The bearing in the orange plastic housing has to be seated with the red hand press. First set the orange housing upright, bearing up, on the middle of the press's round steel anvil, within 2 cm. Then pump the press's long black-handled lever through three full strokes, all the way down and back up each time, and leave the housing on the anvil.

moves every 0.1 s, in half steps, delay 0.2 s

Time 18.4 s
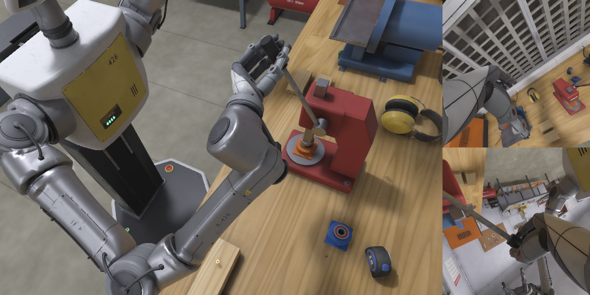C557 R514600371569469565450544574000t518544632i525558634m506554633r489556631e439652276 L544539429500600500412500547104t509510633i525388635m506387635r489387631e478552483

R446556523483498466500t503529485i499480491
R448562521481498466500t502529485
R454566519481498466500t502529485
R455572516481498466500t502530485i497481491m500496498
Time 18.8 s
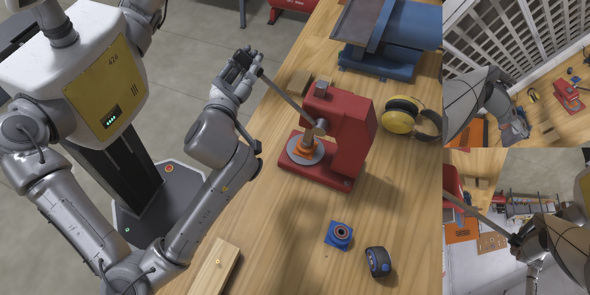C557 R503609377562462569462563568000t518546631i522558633m506552632r489555631e434660275 L544539430500600500412500547104t509510633i525388635m506387635r489387631e478552483

R461576515481500466500t502530485
R466578511481500466500t502530484
R471580509481500466500t502530484
R477580505481500466500t502530484
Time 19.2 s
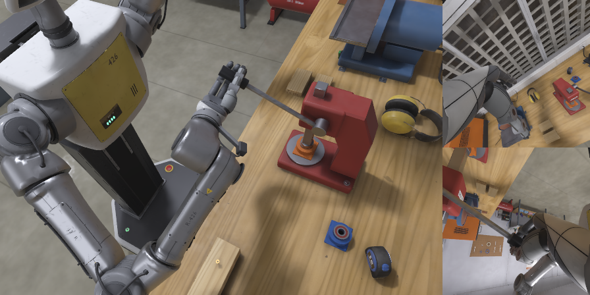C557 R494622382551458575480579558000t518546632i524557633m506551632r489554631e427668275 L544539429500600500412500547104t509510633i525388635m506387635r489387631e478552483

R482574504482500470500t502530484m500496497
R487562500486500477500t501530485
R492548496491500484500t501530485
R494534495492500488500t501530485
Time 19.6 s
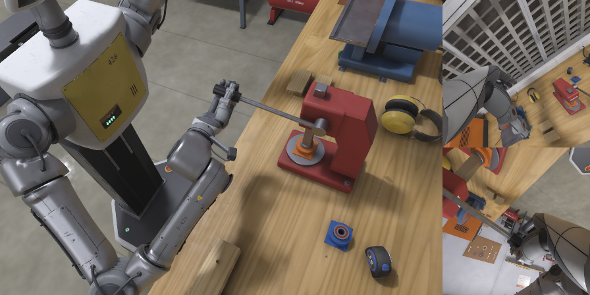C557 R488638385540456581503588547000t518546631i524557633m506551631r489554631e419677276 L544539429500600500412500547104t509510633i525388635m506387635r489387631e478552483

R496522495t501530485i497482491
Rt504533483i497483492m500497499r500496498
Rt504533482
Rt504534482r500497499
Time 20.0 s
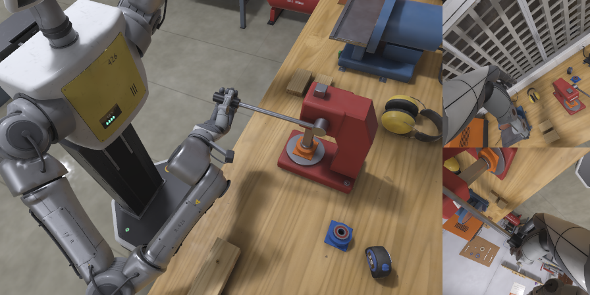C557 R488644385536457583511590542000t518545632i524556633m506550631r489553630e416680276 L544539429500600500412500547104t509510633i525388635m506387635r489387631e478552483

R496512495501500502500t504534482
R498494494506500511500t504534482
R501472491510500520500t504534482r500499499
R507446489515500529500t504533483r500497499
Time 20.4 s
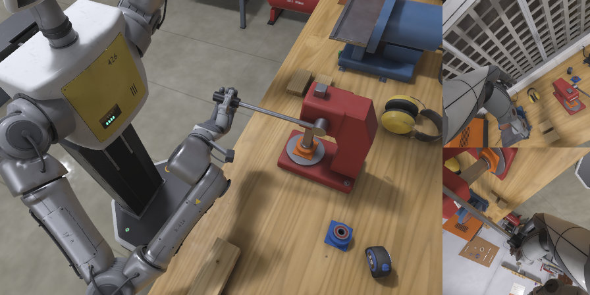C557 R488643385536457583511590542000t518544632i523556633m506550631r488553631e416680276 L544539429500600500412500547104t509510633i525388635m506387635r489387631e478552483

R512426486519500534500t504531483i498482491r501495498
R520418483520500536500t503530484m500496497r501493497
R525420480520500538500t503530484i498481491
R529424478522500537500t503530484
